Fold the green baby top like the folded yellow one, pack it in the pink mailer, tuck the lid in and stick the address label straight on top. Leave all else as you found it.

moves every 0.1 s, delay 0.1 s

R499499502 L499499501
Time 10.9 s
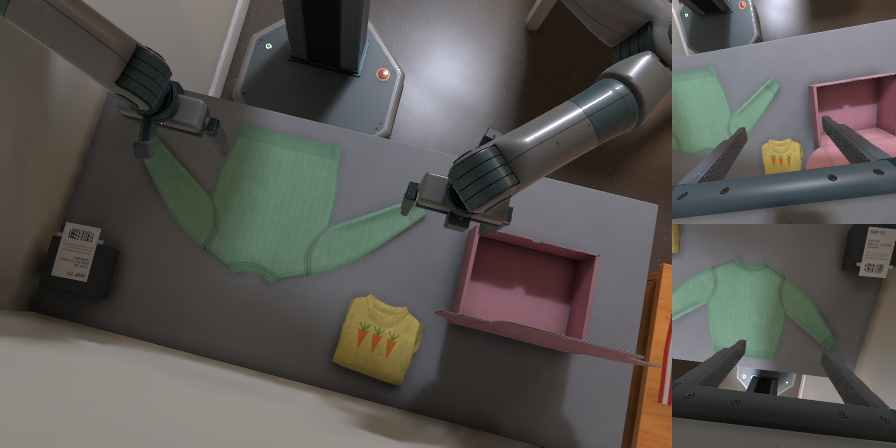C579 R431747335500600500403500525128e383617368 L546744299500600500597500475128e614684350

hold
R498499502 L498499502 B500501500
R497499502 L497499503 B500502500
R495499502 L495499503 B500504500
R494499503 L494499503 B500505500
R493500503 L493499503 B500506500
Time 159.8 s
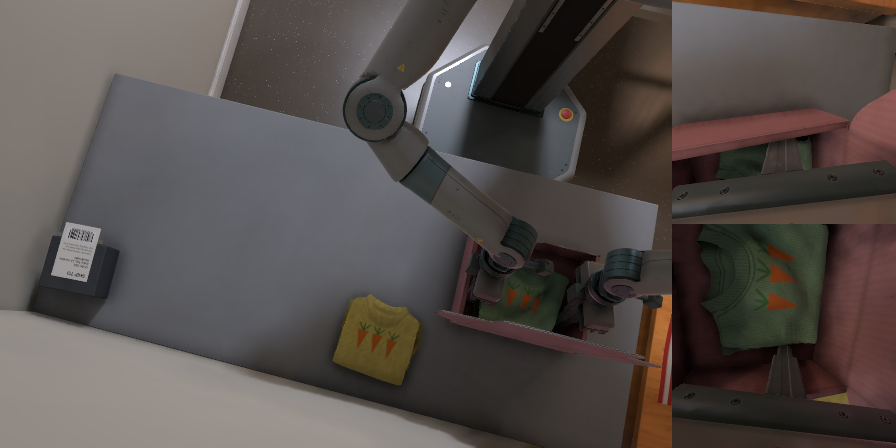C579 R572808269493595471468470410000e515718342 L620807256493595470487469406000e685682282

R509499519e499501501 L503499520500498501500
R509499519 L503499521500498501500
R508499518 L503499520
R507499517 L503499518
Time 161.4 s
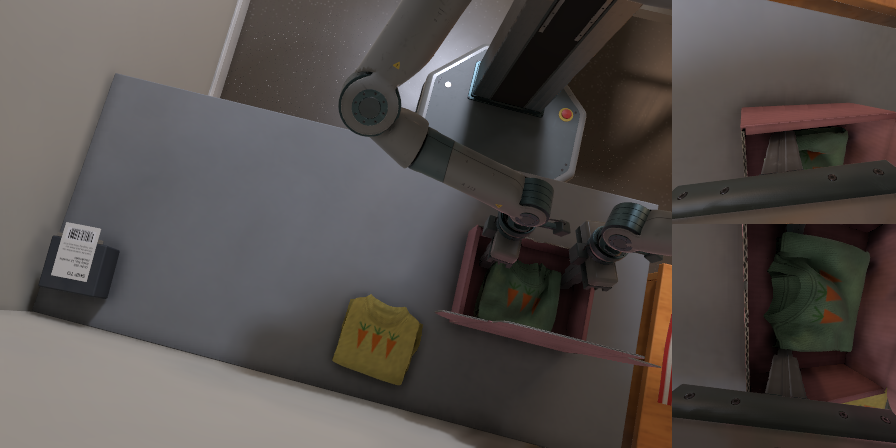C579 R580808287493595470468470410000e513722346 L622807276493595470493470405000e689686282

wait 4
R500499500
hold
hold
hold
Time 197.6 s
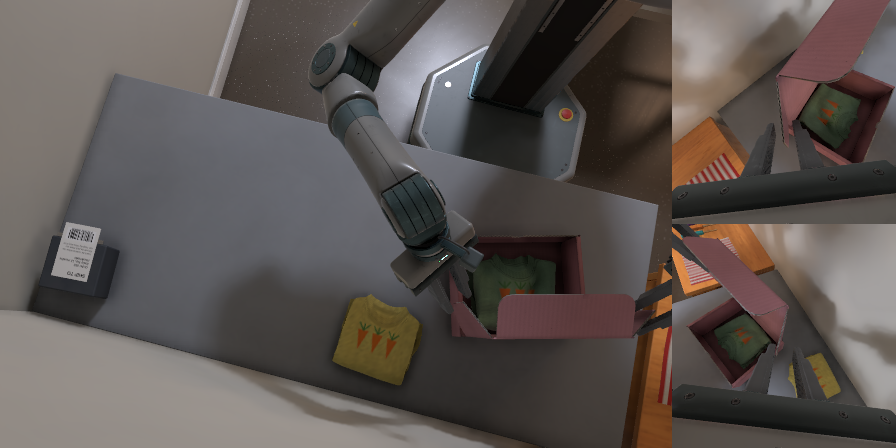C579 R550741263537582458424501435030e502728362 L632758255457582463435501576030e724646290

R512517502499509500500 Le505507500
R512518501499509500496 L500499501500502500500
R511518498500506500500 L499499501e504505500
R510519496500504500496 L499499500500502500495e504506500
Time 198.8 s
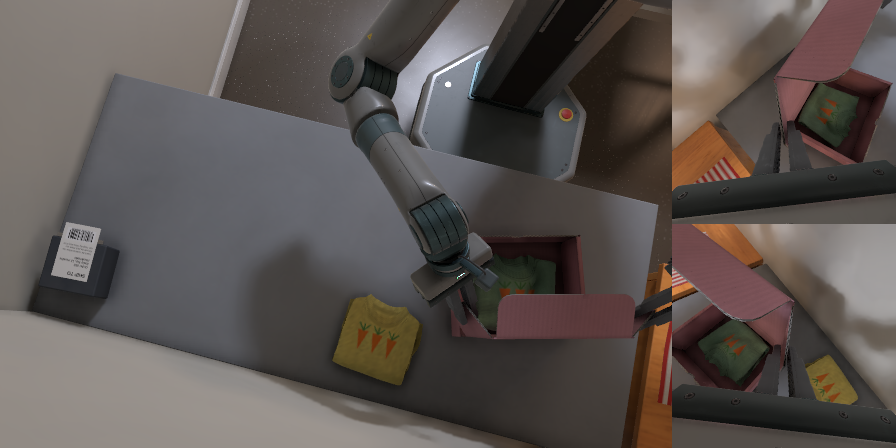C579 R558758257532582453417501444013e510737362 L632758255456582464438501579012e728651291

hold
R500499501500500500496 L500499502500500500497
hold
hold
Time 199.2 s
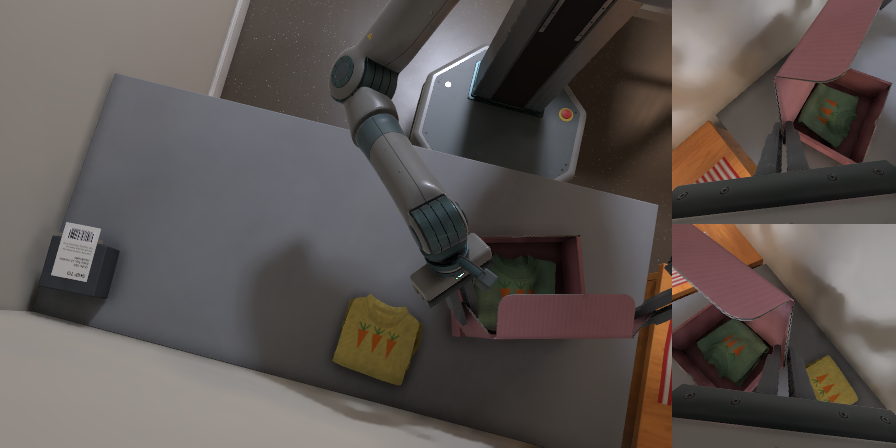C579 R558758257533582453417500444007e510737362 L632758255456582464438501579008e728651291

hold
R500499501500500500493 L500499501500500500492
hold
hold
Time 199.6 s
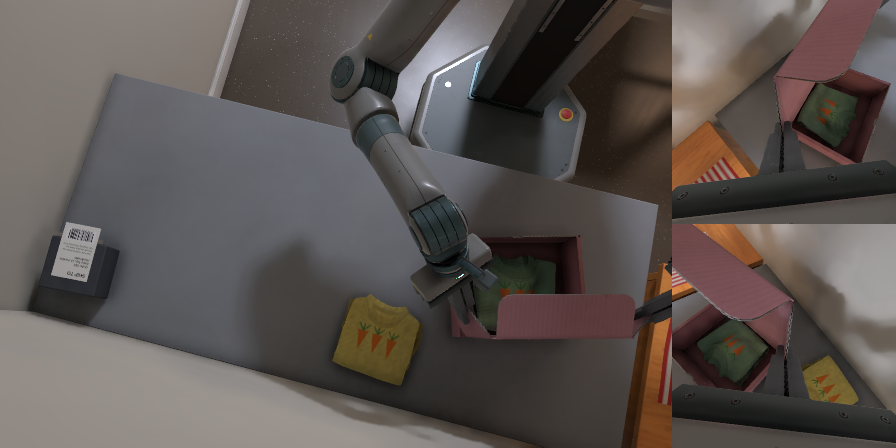C579 R558758257533582453418501443002e511737362 L631758255455582465438500579003e729651291

R500498501
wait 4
R500499502500501500500 L500499501499499500500
R501499503500503500500e504505500 L500499501499497500500e500507499
R502499505499506500500 L499499501499495499500e500513498
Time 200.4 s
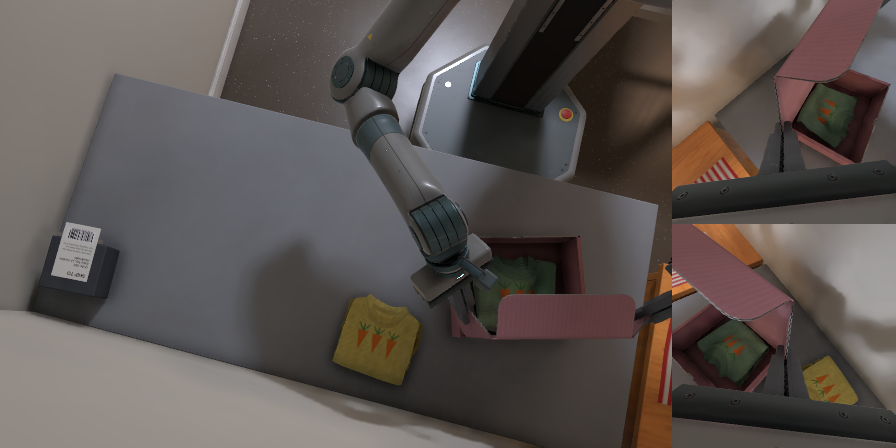C579 R558758257533582453417500444002e511737362 L631758255455582464438500578002e729651291

R502499507499509500500 L498499501499493499500
R503499508499512500500 L497499501499491500500e501523497
R504499509499515500500 L497500501499488500500e499526496
R505500510499517500500 L496500500498486500500
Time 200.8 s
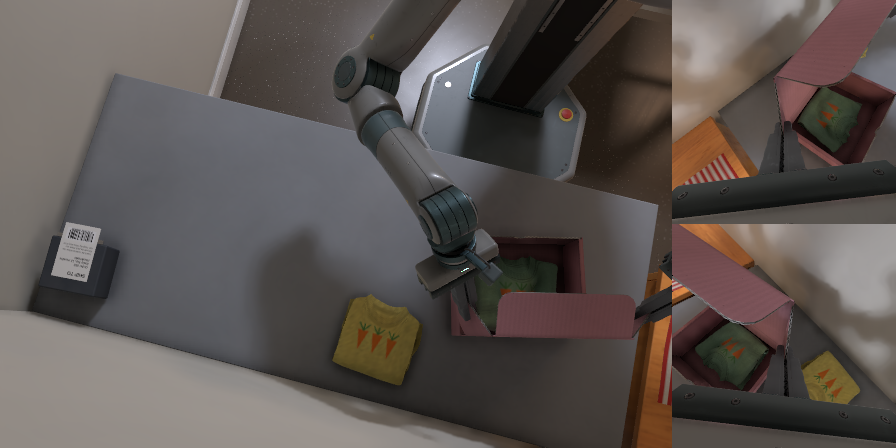C579 R559758258527581449412500453002e512740364 L631758255458582460432501573002e730656290

R506500511499519500500 L495500499498485500500
R506500512498521500500 L493500499498483500500
R506500512498523500500 L492500499498482500500
R507500511498524500500 L492500499498482501500
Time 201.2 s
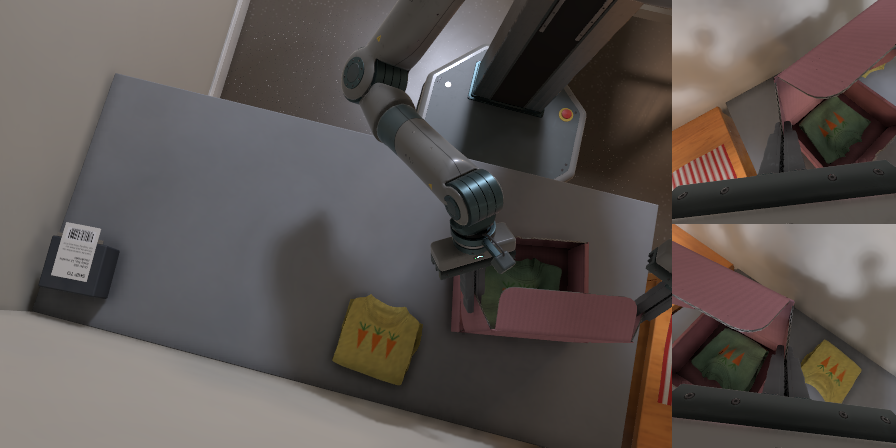C579 R561759262514581443403499475002e516744366 L629758254466581452419501559002e728663289

R508500510498523500500 L492500498498482501500
R509499510498523500500 L492500498498482501500
R508499509498522500500 L492500498498483501500
R507499508498520500500 L492500498498484501500
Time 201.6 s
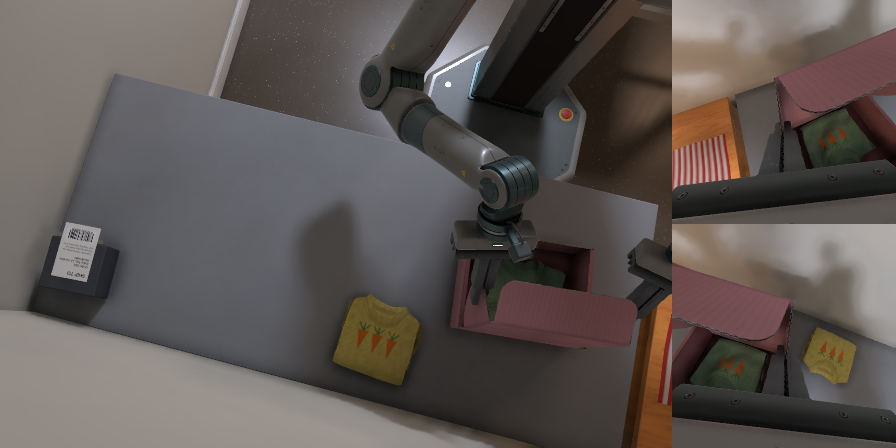C579 R564759265498579439400499502002e525750366 L626758254476579444409501541002e720667286

R507499507498518500500 L494500498498486501500
R506499506499515500500 L495500498499488501500
R505499505499513500500 L495500499499490500500
R504499503499509500500 L497500499499492500500
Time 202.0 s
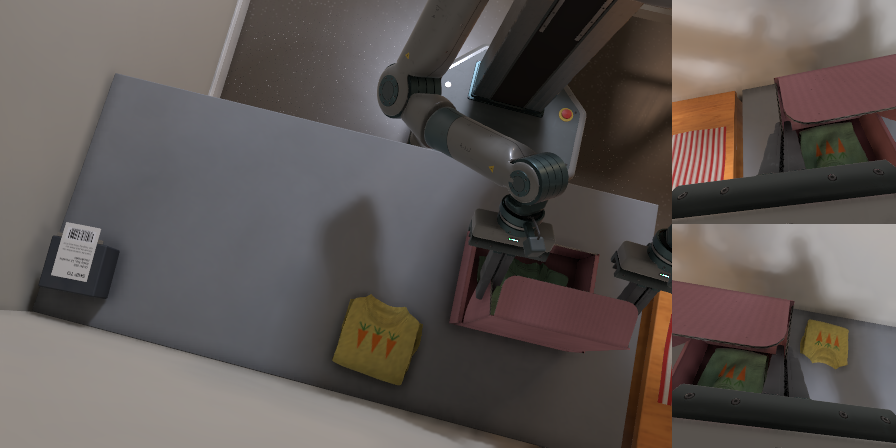C579 R566759267486578439403500523002e533754364 L624759253484578440404500526002e712670283

R502499502499506500500 L498500499499494500500
R501499502
hold
R500499502500501500500 L500499501
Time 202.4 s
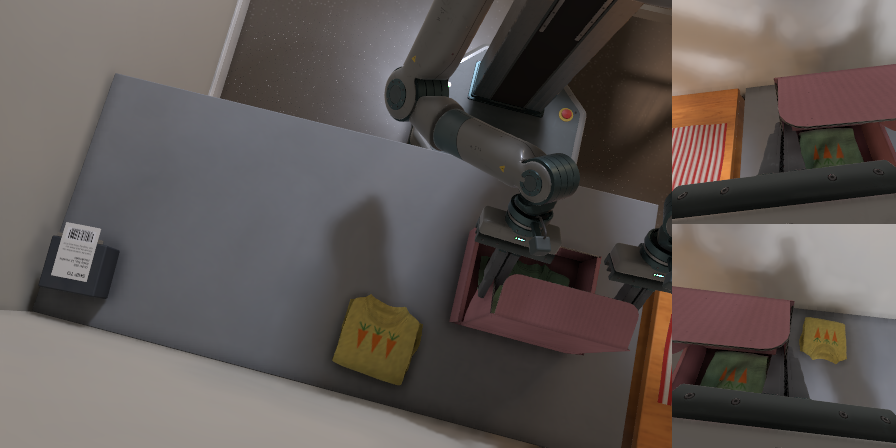C579 R567759267482578440404500529002e537755363 L623759252487578439402500521002e708671283

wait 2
R500499502499501500500 L501500502498499500500
R500500504497500501500 L501501504497499500500
R501502507494500502500 L502503507494500501500
R502504511491500502500 L503504510491500502500
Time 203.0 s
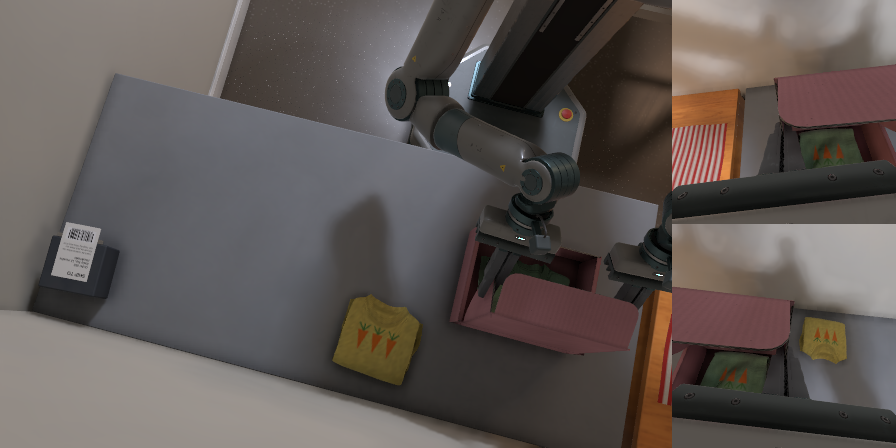C579 R567759267482577439404500529002e537755364 L623759253487577438402500520002e708672283

R503506514488501503500 L504507513487500503500
R503508516485501504500 L505509515485499503500
R504510517483501504500e492520542 L505511517482499504500
R503512518481500505500e491519547 L505513518481499505500
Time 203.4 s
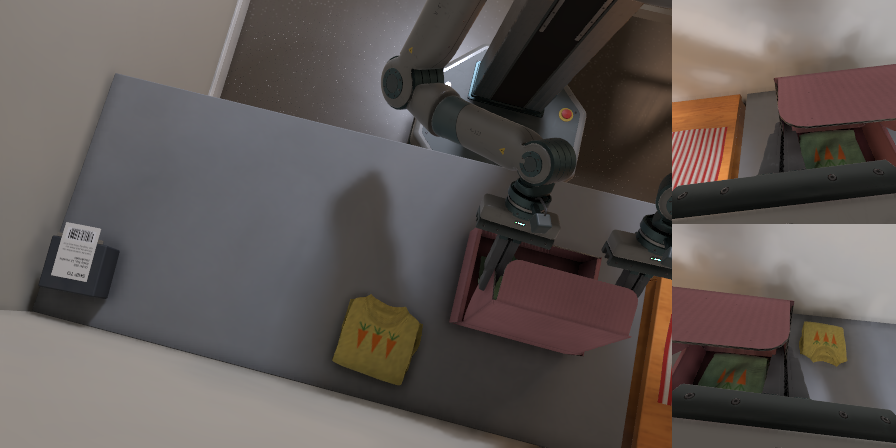C579 R568761271479568430404501529002e536760374 L624761256484568429402499521002e708679283

R504514519479501505500e493519552 L505515519479499505500
R503516519479501505500 L505517519479499505500e488556510
R504517518479501505500 L505519517479499505500e494562515
R504518517479500505500 L505519516479499506500e499566520
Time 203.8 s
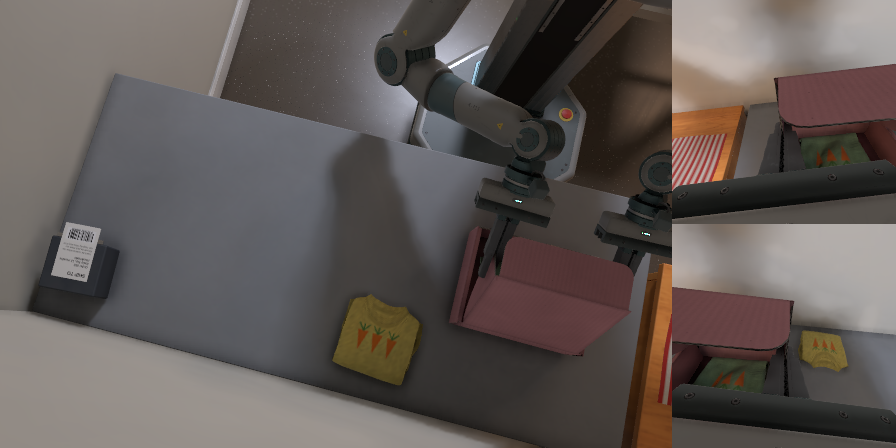C579 R569766277476549416404502529002e533766391 L625765262480549415402498522002e705693285

R504518515480500505500 L506519514480499505500e501563523
R503517513482500505500 L505518512482499505500e502557524
R502514510484500504500 L504516510484499504500e502548523
R502512508487500503500 L503514508487499503500e501538520
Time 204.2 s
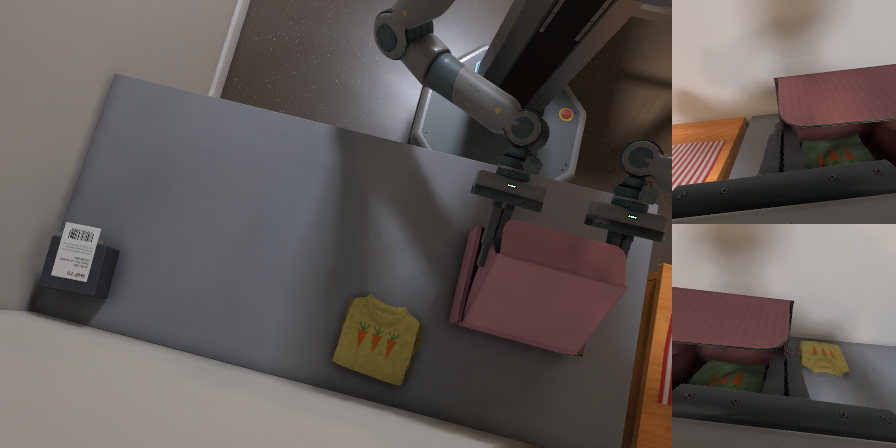C579 R570772281473527407404503528002e533770407 L626772267478526406403497523002e705714291

R501509506490500502500 L503510506490499502500e502529516
R501506505 L502507504494499502500e503520512
R501503503497500500500 Le502513508
hold
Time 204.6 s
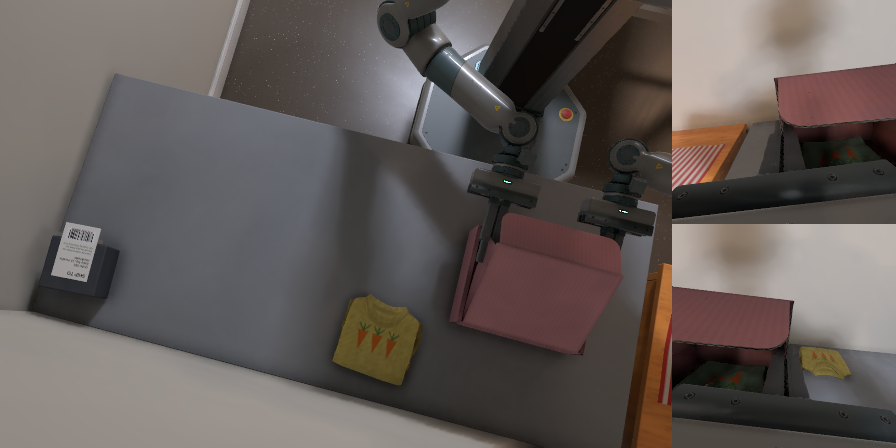C579 R571776284473513405404503528002e535771413 L627775269477513404403497523002e706725297

hold
L501500500500499500500
hold
hold
L502500500500499500510e503503503
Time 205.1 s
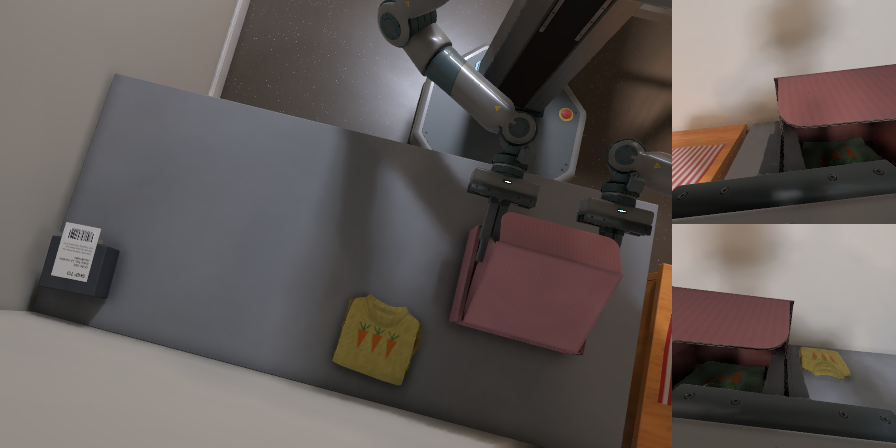C579 R571776284473512405404503528002e535771413 L627776269477512403403497523002e706726298

L503500500500499500514e506505505
Le508507506
Le509508507
L502499507e511512510
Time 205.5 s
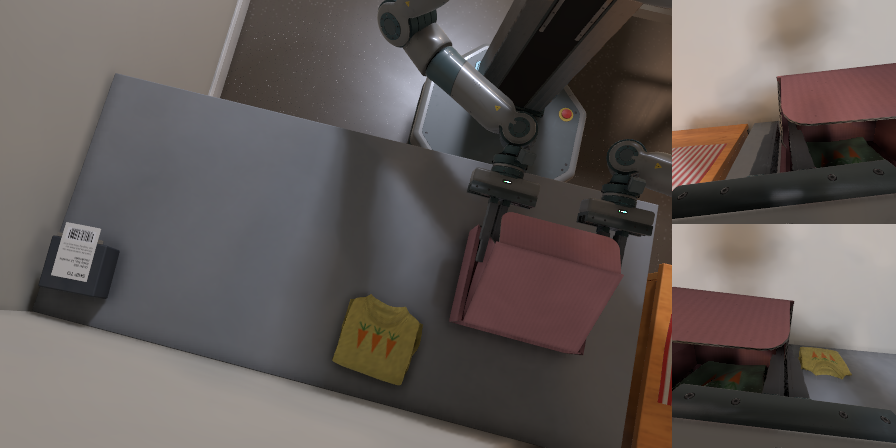C579 R571776284473513405404503528002e535771413 L628776269478512403402496522016e708727299

L503498515e514517515
L507497527e519524523
L509495534e522529529
L509494535e521528530
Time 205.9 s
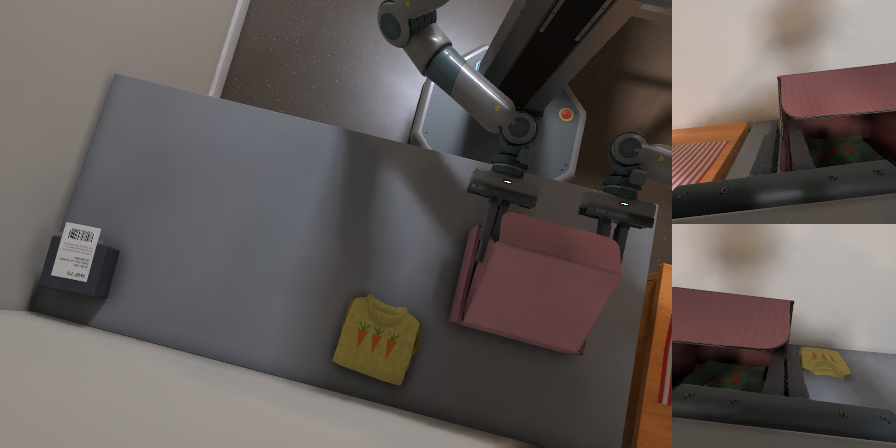C579 R571776284473513405404503528002e535771413 L629776274478513403402497522016e712732304

L509494531500500500500e520524528
L511494521504501498500e524513522
L516494512508502496500e531502516
L524493503511502495500
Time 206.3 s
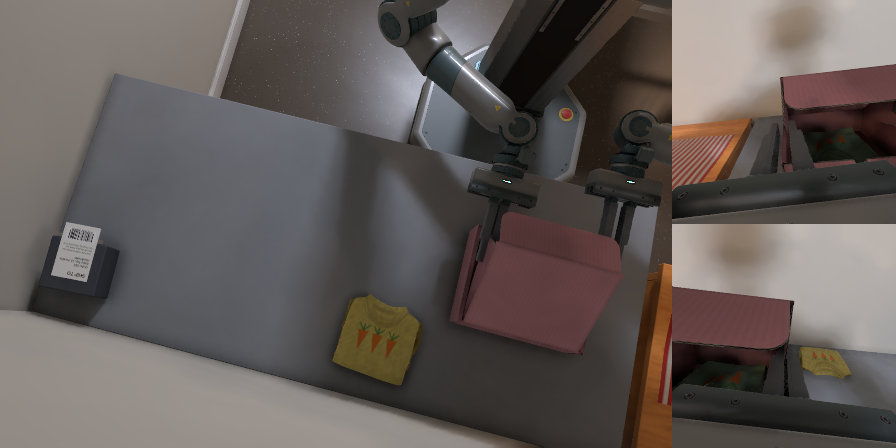C579 R571776284473513405404503528002e535771413 L632774284478516404402497522016e720741313

L530492499513502495500
L530491497514502495500
L525490496514502494500
L516486495516502494500
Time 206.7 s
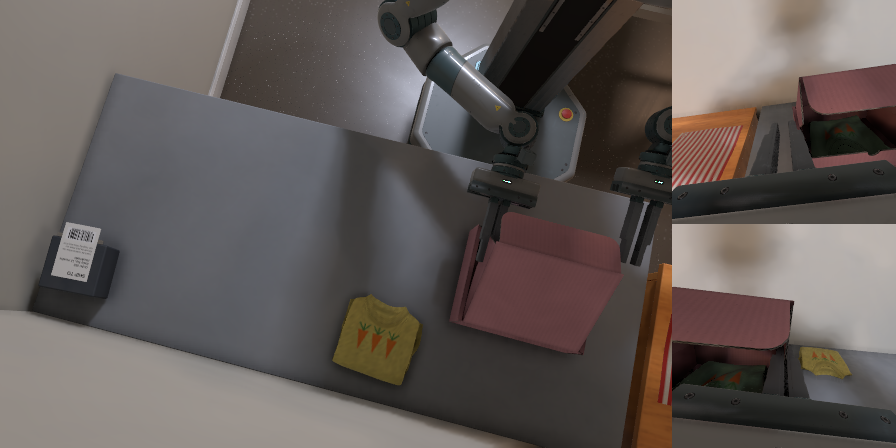C579 R571776284473513405404503528002e535771413 L642772283477531408403499524016e732735315

L508481492519501494503
L501475488521500495500
L497471485522500494500
L496469481521500494500
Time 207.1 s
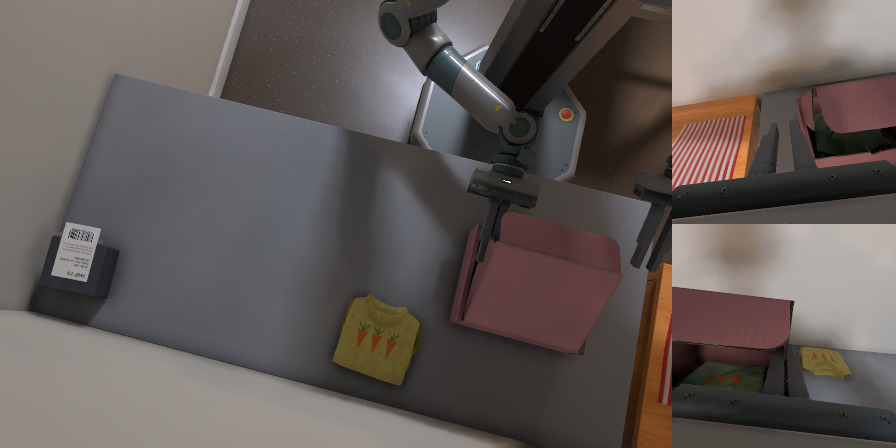C579 R571776284473513405404503528002e535771413 L644766280479552417403500525019e738724310

L495469478522500494500
L494474477522500494500
L493480477522500494508
L488489478522500495500
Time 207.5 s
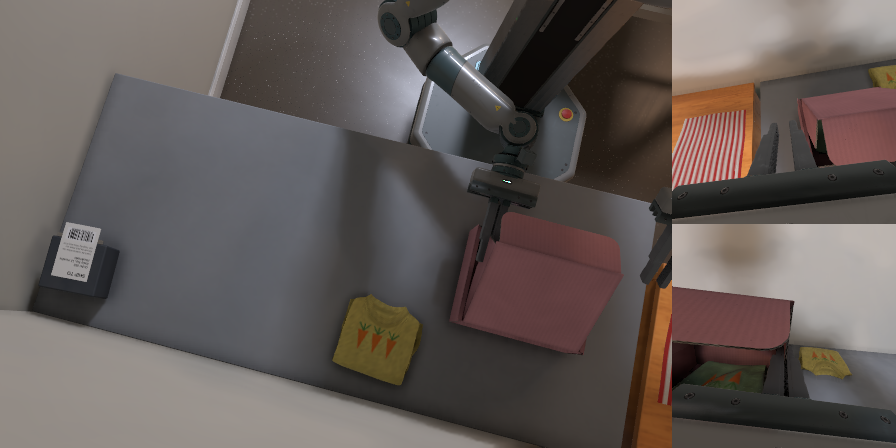C579 R571776284473513405404503528002e535771413 L643756272483572432403501525020e737709301

L481495479521500495507
L469500481521500495500
L459503482521500495508
L450504484521500495500
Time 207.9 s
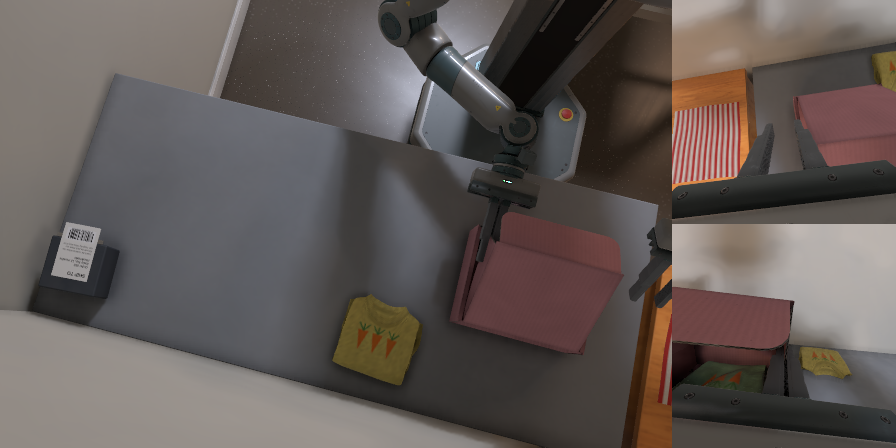C579 R571776284473513405404503528002e535771413 L636755264488587452403501525043e731699294

L446505486520500495507
L446506490520500495500
L449508494519500495504
L453510499516500496500
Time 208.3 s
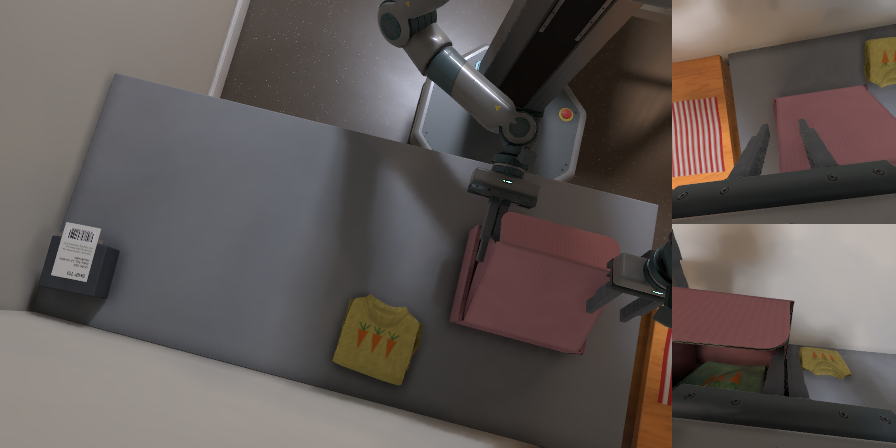C579 R571776284473513405404503528002e535771413 L619757259494597475403500525054e710697286

L455512503512500497503
L457517505508500498500
L459520506507500498503
L466521506507500498500
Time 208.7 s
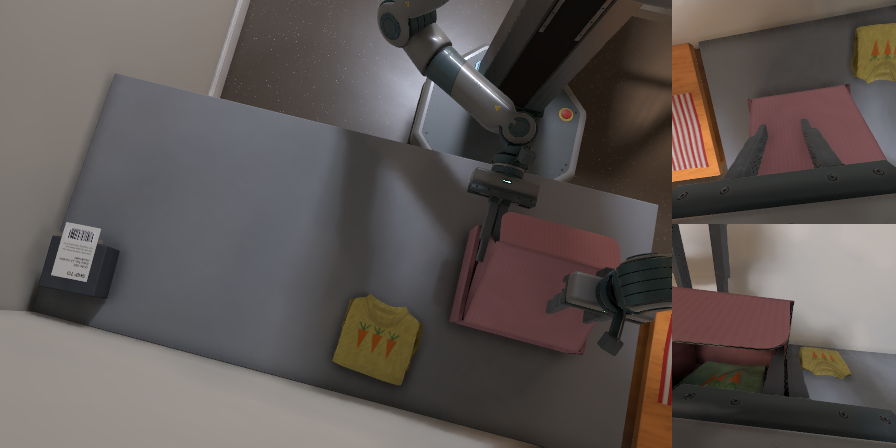C579 R571776284473513405404503528002e535771414 L603762259498599489403501525060e690697284

L474519505507500499500
L486515503
L494512503502500500500
L500509504
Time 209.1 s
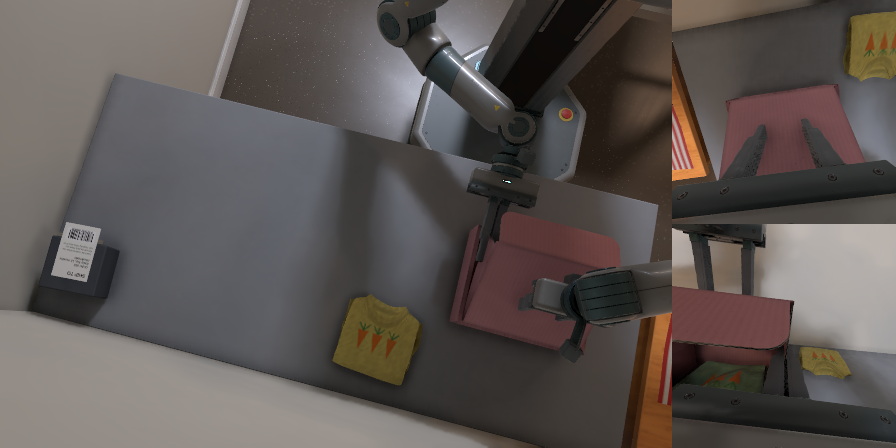C579 R571776284473513405404503527002e535771414 L595768261499600497403500525060e678701286

L502507506
L502505505
hold
hold
